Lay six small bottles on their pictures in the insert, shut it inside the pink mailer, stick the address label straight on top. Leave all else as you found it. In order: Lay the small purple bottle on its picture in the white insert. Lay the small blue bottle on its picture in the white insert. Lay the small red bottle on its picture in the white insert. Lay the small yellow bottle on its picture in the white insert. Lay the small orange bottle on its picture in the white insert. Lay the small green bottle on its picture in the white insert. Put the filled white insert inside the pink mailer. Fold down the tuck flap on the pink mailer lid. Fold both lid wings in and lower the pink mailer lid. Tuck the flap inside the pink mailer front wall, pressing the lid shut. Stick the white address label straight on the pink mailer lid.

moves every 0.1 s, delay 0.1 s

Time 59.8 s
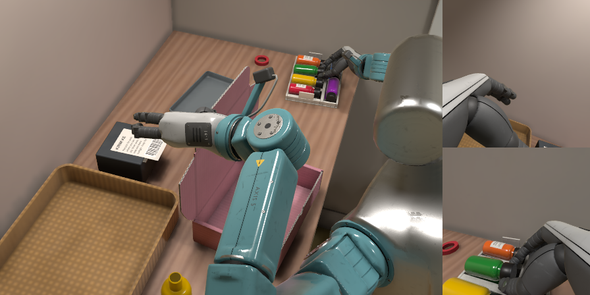C544 R576738570433570524525492596013t516526624i516563626m506544568e672711516 L485653420477553582597506523096t515512623i521394624m504394625e507654319

hold
hold
hold
Li499500500m500508500
Li497500500m500530494
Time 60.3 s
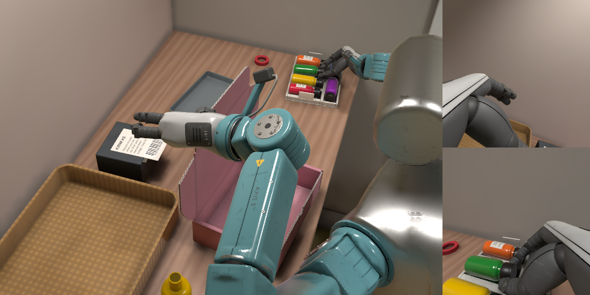C544 R576738570433570524525492596013t516526624i516563626m506544568e672711516 L485653420477553582597506523096t515512623i521394624m504394625e507654319

Li495500500m501553474
Li495500500m502552453
Lm501531456
Lm501511474
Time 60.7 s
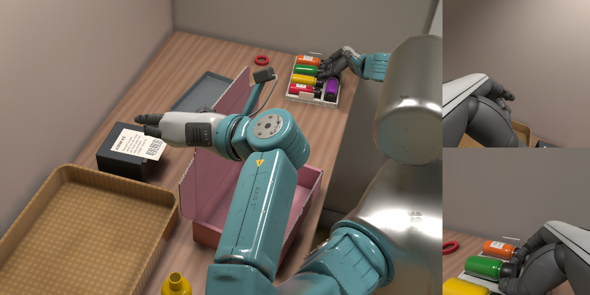C544 R576738570433570524525492596013t516526624i516563626m506544568e672711516 L485653420477553582597506523073t515512623i516395624m505452591e507654319

Lm501502491
hold
hold
hold
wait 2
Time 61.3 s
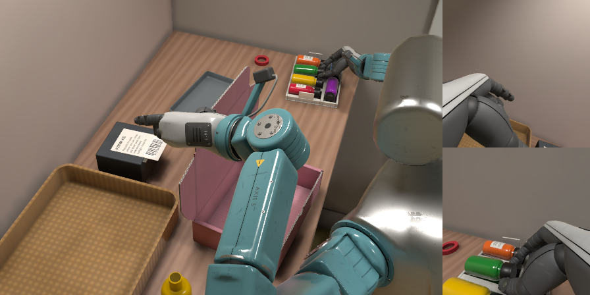C544 R576738570433570524525492596013t516526624i516563626m506544568e672711516 L485653420477553582597506523072t515512623i515395624m506457574e507654319

Rt500502499i500498499 Lt500495502i500511502
R500500500t500501500i500499500 Lt500489502i500516502
R500499500t500499500i500501500 Lt500488501i500516501
Rt500498500i500502500 Lt500488500i500511500
R500498500t500497500i500502500 Li500511500
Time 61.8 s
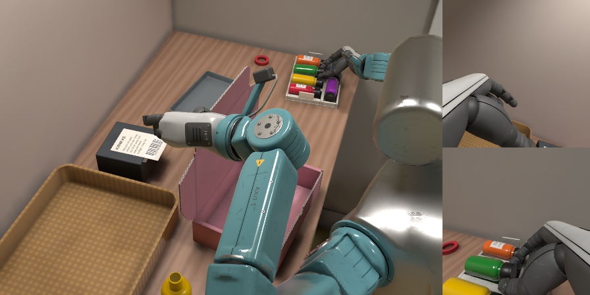C544 R576738570433570524525492596014t516525624i516564626m506544568e672711516 L485653420477553582597506523054t515503625i515411626m506457574e507654319

R500497500t500497500i500503500 Li500512500
R500489500t500492500i500510499m500500502 Lt500498498i500511500
R500480500i500511499m500499503 Lt500493500i500505500
R498472502501497498500t500496500i500508499m500499504 Lt500488500i500505500
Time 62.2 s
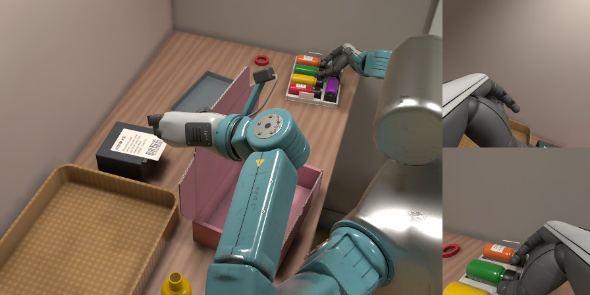C544 R576735570433570524525491596023t516520624i516570626m506544569e672711516 L485653420477553582597506523040t515495624i515424626m506457574e507654319

R495471503503494495500t499500500m500500504 Lt500488500
R489478506504491492500t500501500 Lt500490500
R483487508504489490500e483497509 Lt500499500i500505499
R480493509505487490500i499500500 Lt500490498i501514497m500500498
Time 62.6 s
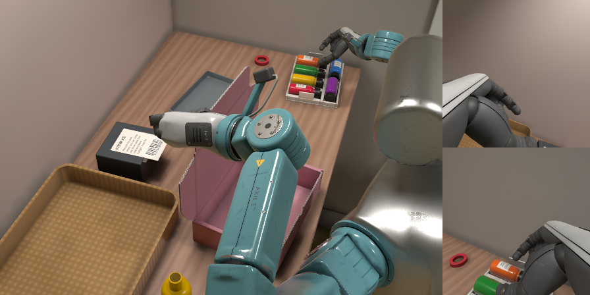C544 R573725571437575520515486598027t515518624i516576625m506543574e670708518 L485653420477553582597506523025t515482625i515428626m506457574e507654319

R479494509505487490500 Lt500497500i499500500m499500500
R479495509505488490500 Lt500493499i500503499
R479495509505488490500 Lt499500501i499492502m500500501
R479496509505488490500 Li500495501
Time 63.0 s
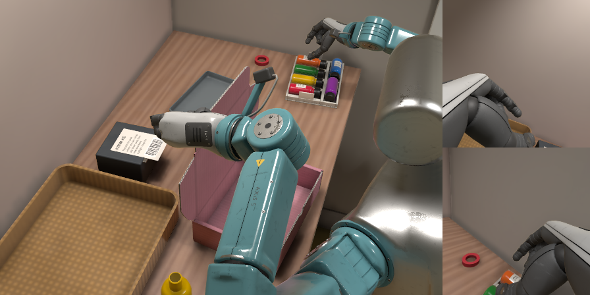C544 R564723575446583515494479598027t515518624i515576625m506543574e661708522 L485653420477553582597506523017t515477624i515433624m506457574e507654319

R481496509505489490500
R488497506503493494500 Lt500501500
R495499502501497498500
hold
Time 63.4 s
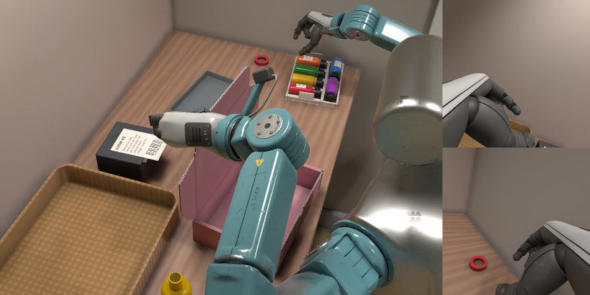C544 R558722578454588512479475595027t515518624i515576625m506543574e652707525 L485653420477553582597506523021t515478625i515428626m506457574e507654319

hold
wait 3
R501500500
hold
hold
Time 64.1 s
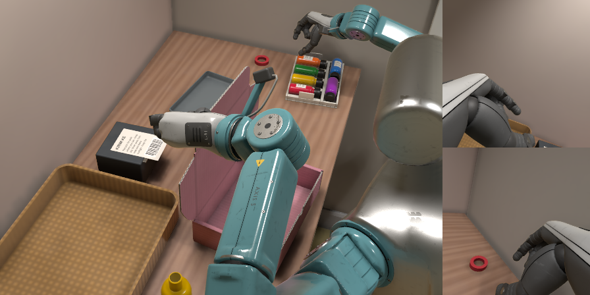C544 R558722578453588512478475594027t515518624i515576625m506543574e652707525 L485653420477553582597506523021t515478624i515428626m506457574e507654319

hold
L500501500
L501504503497503499500
L504509507494507497500
L507515511490512495500e500497502
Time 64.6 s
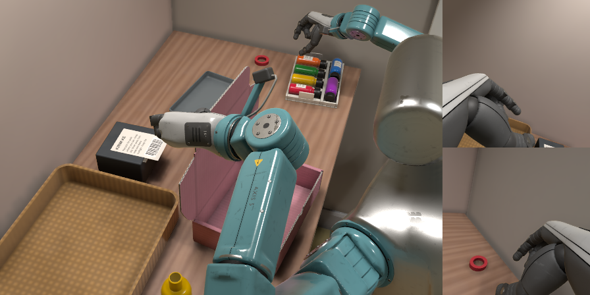C544 R558722578453588512478475594027t515518624i515576625m506543574e653707525 L486655421480555581598506520021t515478624i515428626m506457574e507654319

L510519514488518493500e501496502
L514519516487523492500e500496503
L516517518489526492500e499496504
R500501501 L517513519492528492500e499495505
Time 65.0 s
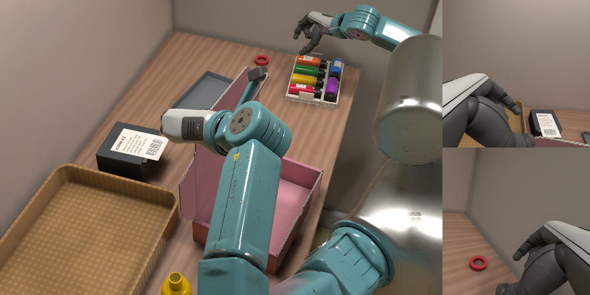C544 R558722578453588512478475594027t515518624i515576625m506543574e653707525 L492663426508569572600497492021t515478624i515428626m506457574e507652320

L516506519497529493500e498495505
L513499518502527495500e498496505
L508493517507524497500e498497505
L502488516510520499500e498497504
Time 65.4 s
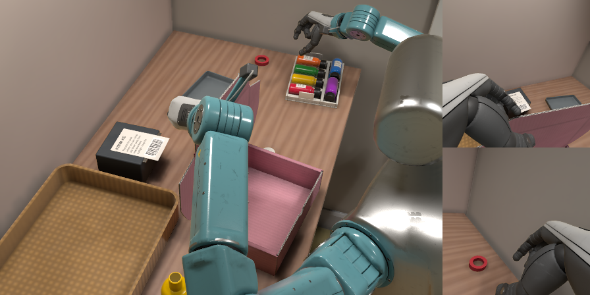C544 R558722578453588512478475594027t515518624i515576625m506543574e653707525 L499665434540569560588488455021t515478624i515428626m506457574e506650323

L497485514512515500500e498497504
L493486511511510501500e498497503
L491488509510506502500e499498503
L492491506508504502500e499499502
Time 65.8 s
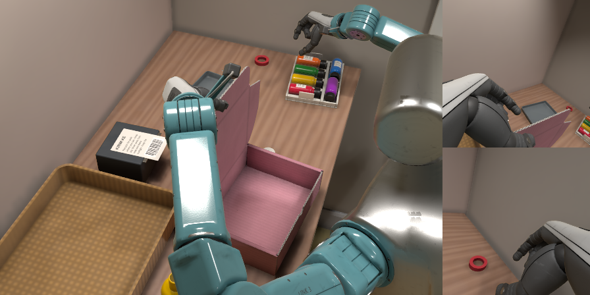C544 R558722578453588512478475594027t515518624i515576625m506543574e653707525 L498659440552560561578497437021t515478624i515428626m506457574e505648325

L495495503
hold
hold
hold
R499500499 B500499500
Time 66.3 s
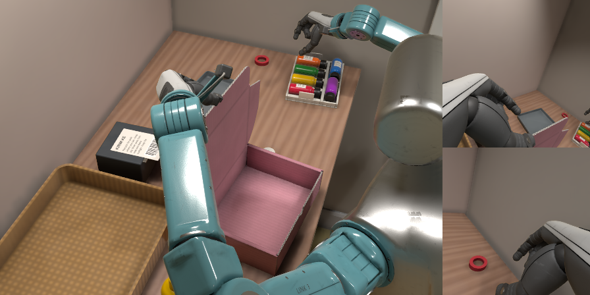C544 R558722578453588512478475594027t515518624i515576625m506543574e653707525 L497656441553557563576501435021t515478624i515428626m506457574e505648325

R498500499
R496500498 B499497499
R493500497 B498495498
R492500497 B498494498
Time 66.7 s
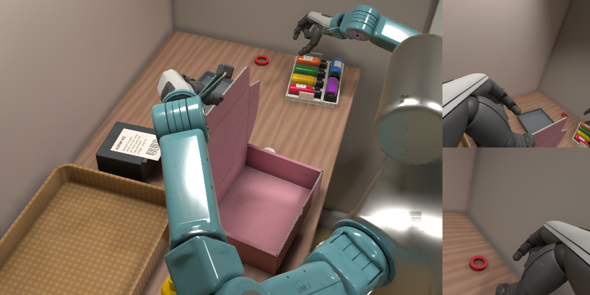C544 R558722578454588512479475595027t515518624i515576625m506543574e652707525 L497657441553557563576501435021t515478624i515428626m506457574e506648326

R490500496500499500500 B498493498
R487500495 B498492497
R486500494 B497490496
R484500493500499500500 B496489496
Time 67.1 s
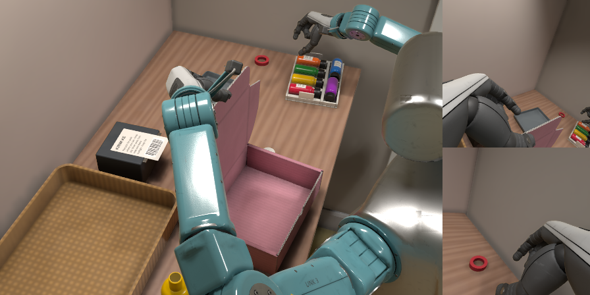C544 R558722578454588512479475595027t515518624i515576625m506543574e653708527 L501657444554557562575501434021t515478624i515428626m506457574e508648328

R483500493 B496488496
R481500492500499500500 B496488496
R480501492500499500500 B496487495
R479500491500499500500 B496486495
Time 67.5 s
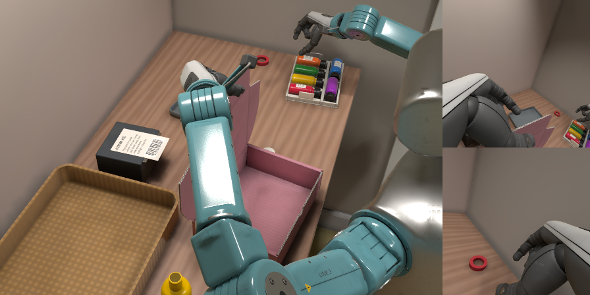C544 R558722578454588512478475594027t515518624i515576625m506543574e653709529 L507657448554557562574501433021t515478624i515428626m506457574e512648331

R479500491500499500500e482498501 B495485495
R478500490500499500500 B495485495
R477499490500499500500 B495485494
R476500490500499500500 B495484494
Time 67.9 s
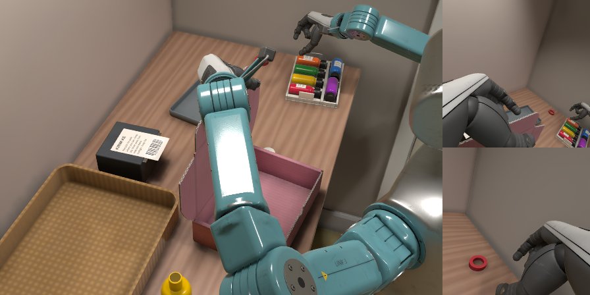C544 R558722578454588512479475595027t515518624i515576625m506543574e654709531 L514656452555557561573501432021t515478624i515428626m506457574e517648336

R476500491500499500500 B495484494
R477500490500499500500 B495484494
R477500490500499500500 B495485495
R478500490500498500500 B495485495
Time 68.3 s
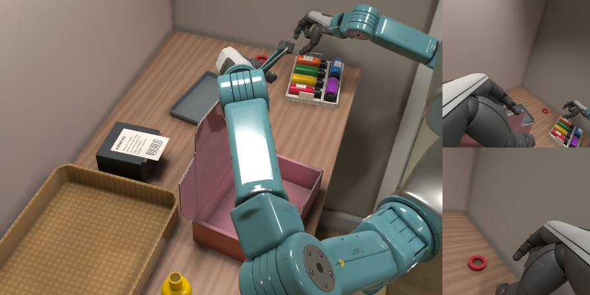C544 R558722578454588512479476595027t515518624i515576625m506543574e654710533 L522657457556557560572501431021t515478624i515428626m506457574e523648341

R479500491 B495485495
R479500491 B495486495
R480500492501499500500e484497498 B496487495
R481499492e485496498 B496487495
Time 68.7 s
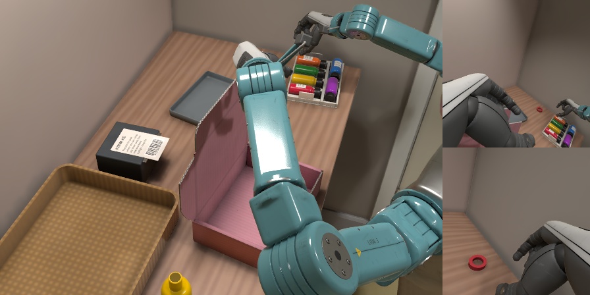C544 R558722578454588512479476595027t515518624i515576625m506543574e654710534 L529656461557557559571501430021t515478624i515428626m506457574e529648345

R483500493500499500500e486497497 B496488496
R484500493 B496489496
R485500493 B497491496
R488501495500499500500 B498492497
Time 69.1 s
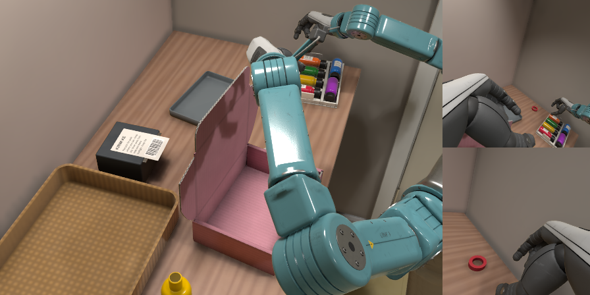C544 R558722578454588512479475595027t515518624i515576625m506543574e655708535 L535656465558557558570501429021t515478624i515428626m506457574e533648349

R490500496 B498493498
R492500497 B498494498
R493500497 B498495498
R495500498
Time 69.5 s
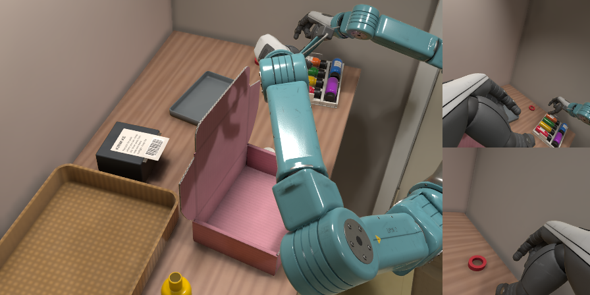C544 R558722578454588512478475594027t515518624i515576625m506543574e655708535 L539656467558557558570501428021t515478624i515428626m506457574e536648351

B500499500
hold
hold
R500500500
hold
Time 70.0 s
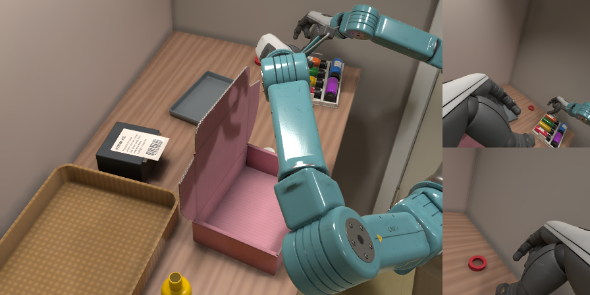C544 R558722578454588512478475594027t515518624i515576625m506543574e655708535 L539656467558557558570501428021t515478624i515428626m506457574e537648351

hold
R502501503502496497500i501499500 L502501476503506500500
R503501505503492494500t500504500i501497500m500500499 L505501455506511501500
R502500504503493494500t500502500i500498500m500500501 L505502457506512501500e478568482
R502501503502495495500m500500501 L504502472504509501500e480556496
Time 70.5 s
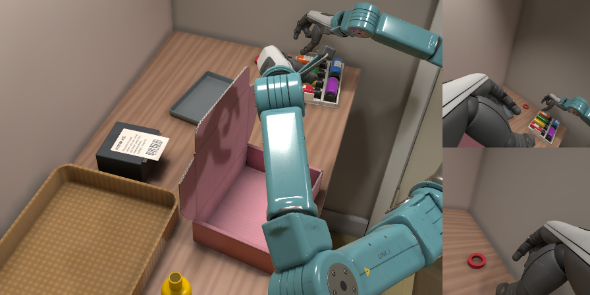C544 R559722579458590512471474592025t515519624i516574625m506543574e656707535 L540656455563554555563506422021t515478624i515428626m506457574e533661345

R503502504501496496500t500503500i500498500m500500499 L504502480502507501500e486541501
R502501502501496497500t499500500i500501500m500501500 L504502480502506501500e497526496
R501500502502497497500t500503500i500497500m500500499 L504502479502506501500e511508486
R502501503502495496500t500501500i500499500m500500501 L508503486501507503500e508502491
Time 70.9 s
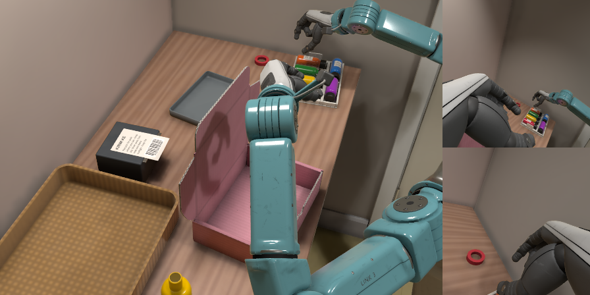C544 R560723581462592511464474590023t515521624i515574625m506544574e656705536 L542657446568552551555510417021t515478624i515428626m506457574e528679344

R503502504503492494500t500503500i500497500m500500499 L513506498498508507500
R503502506503492493500t500503500i500498500m500500498 L515507511495507509500
R502502504502493494500t500499500i500500501m500500501 L510506521494503507500e452532560
R501502503502495496500i500501500 L504504527495498505500e457528571
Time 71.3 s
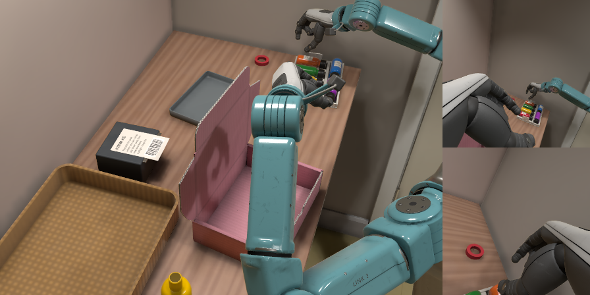C544 R561724582469594512453474584019t515524624i515571625m506544572e656704536 L547660446567561543545512412021t515478624i515428626m506457574e524682347

R502501503502495496500t500498500m500500502 L506502530495497506500
R503501504502494495500 L509503536494497507500
R503501505503492493500 L511505547492496509500
R503503505504491492500 L512507556490496510500
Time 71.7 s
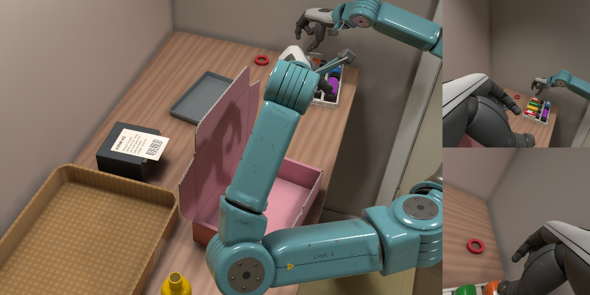C544 R562724584475596512444475579021t515522624i515572625m506543574e656702537 L549662460560570540548509413021t515478624i515428626m506457574e511688375

R504503506504490492500 L513507558489495511500
R503501504503493494500 L510505543492496509500
L505503520
R500500500500499499500
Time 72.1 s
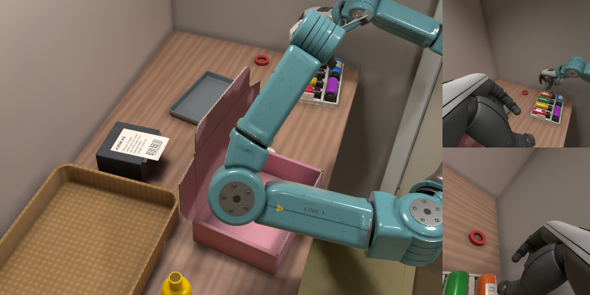C544 R564725586483597514433478571021t515522624i515572625m506543574e655700537 L553664480547582532552504415021t515478624i515428626m506457574e510680403

hold
hold
R501501502501498498500 L501512512499497501500
R502503503502495496500 L501525523497494503500
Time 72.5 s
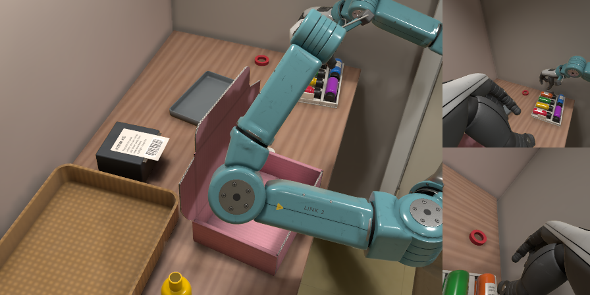C544 R564725586483598514433478571021t515522624i515572625m506543574e655700537 L553665480547582533553504415021t515478624i515428626m506457574e510679404

R502504504503494495500 L502532530496492504500
R502504505503494495500 L502532529497491503500
R502503504503494495500 L502532529497492503500
R503504504503494495500 L502532529497492504500
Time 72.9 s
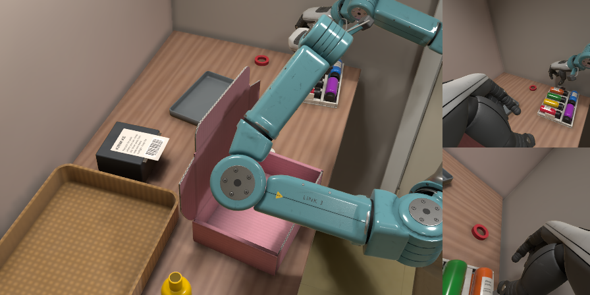C544 R565727588489598517425481564021t515522624i515572625m506543574e654699536 L554678492539585534562503422021t515478624i515428626m506457574e511682411

R503504504503494495500 L502532529497492504500
R502504504503495495500 L502532529497491504500
R501503504503494495500 L502531529497491504500
R502504504503494494500 L502531529497492504500e510505524
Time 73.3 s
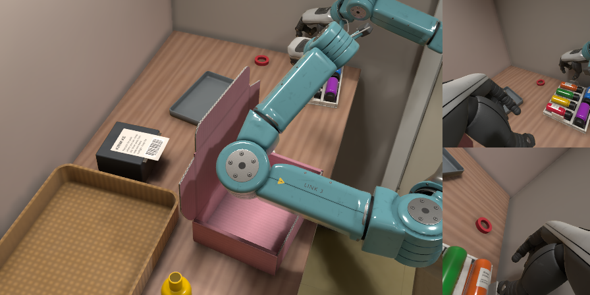C544 R566729590495598520419484556021t515522624i515572625m506543574e653698536 L554692505530589534571503429021t515478624i515428626m506457574e514685421

R503504504503494494500 L502532529497492503500e511505523
R503504505503494495500 L502532529497492503500
R502503505503494495500 L502531529497492504500
R502504504503495495500 L502531529497491504500
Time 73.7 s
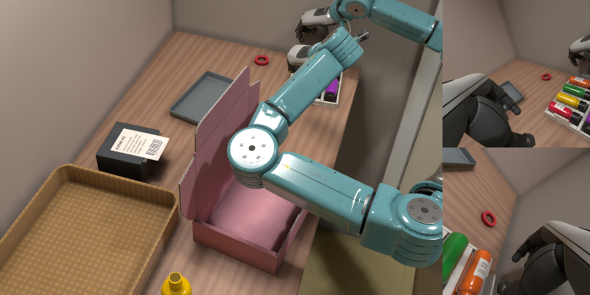C544 R568730592500597524413488548021t515522624i515572625m506543574e652697536 L555705517522592532578503438021t515478624i515428626m506457574e519688431

R502504504503495495500 L502532529497491504500
R502504504503494495500 L502532529497492504500
L502531529497492504500
L502531529497492503500e524506525
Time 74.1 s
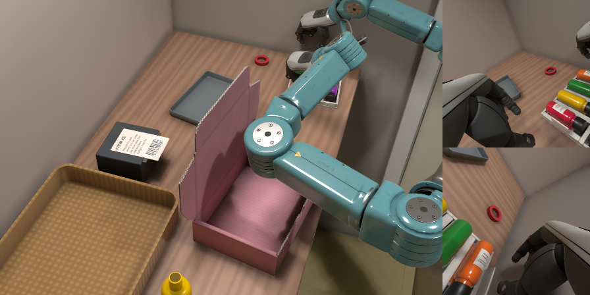C544 R569732593505596529409493541021t515522624i515572625m506543574e650697535 L555719529513595530585504448021t515478624i515428626m506457574e527692443

R501500500 L502531530497492503500
L501529528498492504500
L501519517
L500506506500498501500
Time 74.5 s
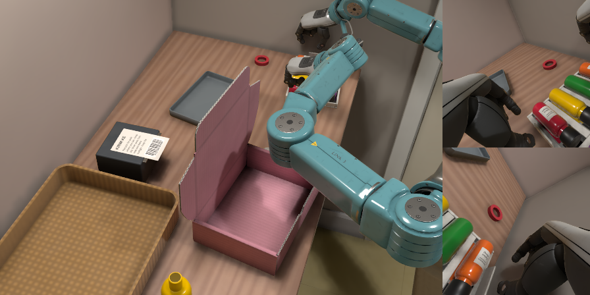C544 R569732593505596529409493541021t515522624i515572625m506543574e650697535 L556731541506596527590506458021t515478624i515428626m506457574e538695453

L499500500
hold
hold
R499509500 L500509500
R499517500 L500517500
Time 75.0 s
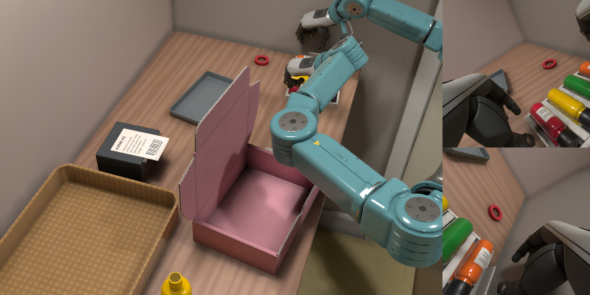C544 R569732593505596529409493541021t515522624i515572625m506543574e650697535 L556732541505596527591507458021t515478624i515428626m506457574e540695454

R499519500 L500519501
R499514499 L500514502
R499508495 L501508504
R499505492 L502503507
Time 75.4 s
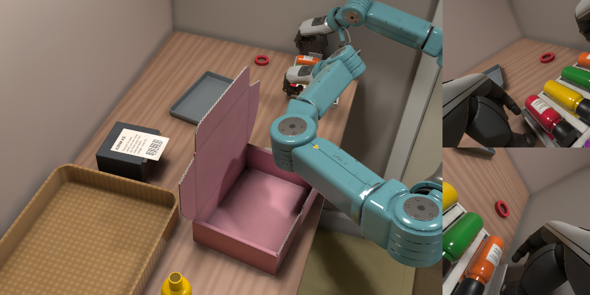C544 R569738593505596529409493541021t515522624i515572625m506543574e650700534 L556738542505596527591507458021t515478624i515428626m506457574e540699454

R499505492 L502501508
R498504491 L502501508
R497503490498498500500t506498501e503499501 L501501504t504499500
R496503488497497501500t508498501 L501501500t506499501
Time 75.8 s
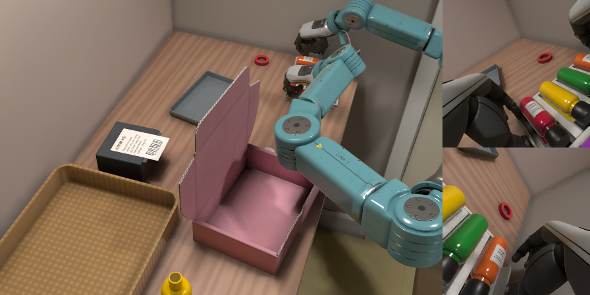C544 R569738591506595529409493541019t508524624i515572625m506543574e651701535 L556739544505596526591507459022t510479624i515428626m506457574e543699455

R495502485495496502500t512497501 L499501495500501500500t508499501
R494502482494495502500t514498501 L499500492t509498501
R494501480493493502500t515499501 L498500489500501500500t510498500
R494501478493493503500t517500501 L498500488499501500500t512498500i500500499e489498492
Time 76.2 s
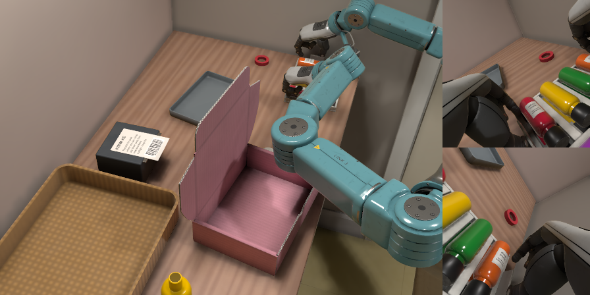C544 R568739587503597524407494535022t505521623i515572625m506543574e653701535 L555739541505596526590507458021t509479624i515428626m506457574e540700454

R494501479493493503500t518501501 L498500488498500500500t513498500e492496495
R494501480493494502500t516502500 L499499490497499501500t514498500
R494501483494495502500t517503500 L499499494496498502500t515498500
R494501486496497501500t518504500 L500499497496498502500
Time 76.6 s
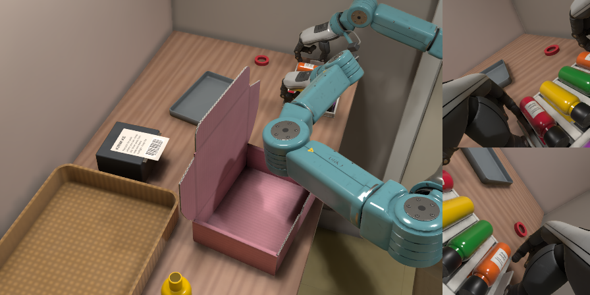C544 R567738580498599516404494526024t509519624i515572625m506543574e654702536 L553739535504597523590506457021t510479624i515428625m506457574e536699451

R495501489497499501500t519504500 L502499500t517497500i500500501
Rt520505500 Lt517496500
R496501493 Lt519496500
Rt520505499
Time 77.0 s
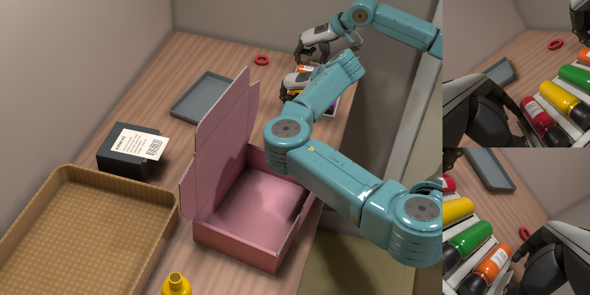C544 R566738578496599512403494523023t511520624i515572625m506543574e654702536 L553739533501598518590506458022t510480624i515428625m506457574e537698451

Rt520505499 L503499504t520495500
Rt521505499 Lt521495499
Rt521505499 Lt522495499
L503499505501499500500t522494499
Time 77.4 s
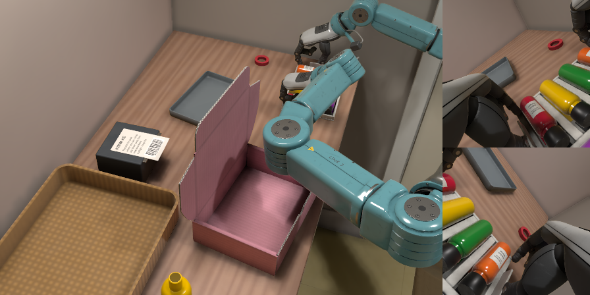C544 R567738579496599512403494523022t513521624i515572625m506543574e655702536 L553739533501598518590506458022t511479624i515428626m506457574e536698451

Rt521506499 Lt523494499
hold
Lt524493498
Rt521506498
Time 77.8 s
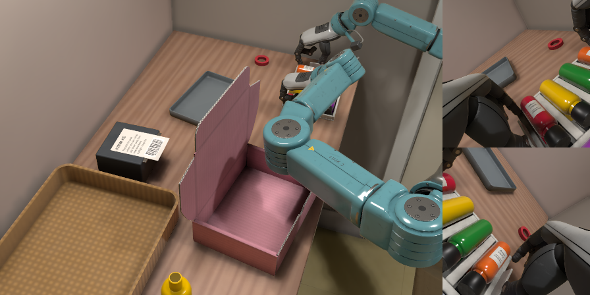C544 R567738579496599512403494523022t514521625i515572625m506543574e655702536 L553739533501598517590507457022t512480624i515428626m506457574e536698451

Lt524493498
Lt525492498
Lt525492497
Rt521505498
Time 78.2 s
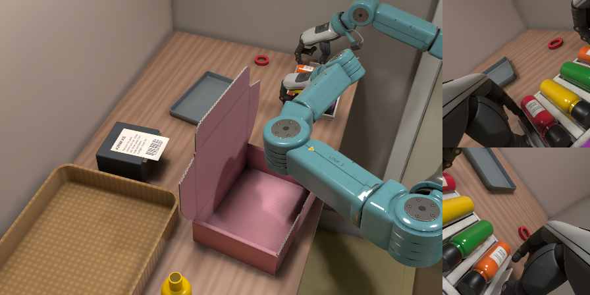C544 R567738579496599512403494522021t514522624i515572625m506543574e655702536 L552739533501598517590507457022t513479624i515428626m506457574e536698451

Rt522505498 Lt525492497
Lt525492497
hold
Lt525492497
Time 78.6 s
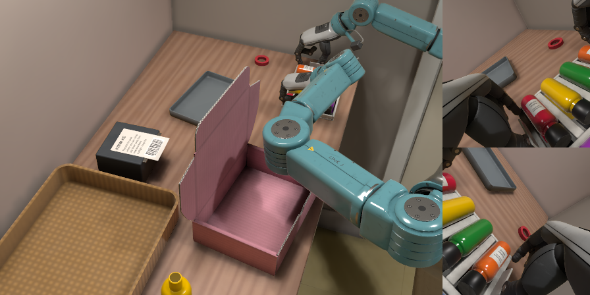C544 R567738579496599512403494522021t514522624i515572625m506543574e655702536 L552739533501599517590507457021t514479624i515428626m506457574e536698451

hold
Rt522505498 Lt525492497
hold
hold
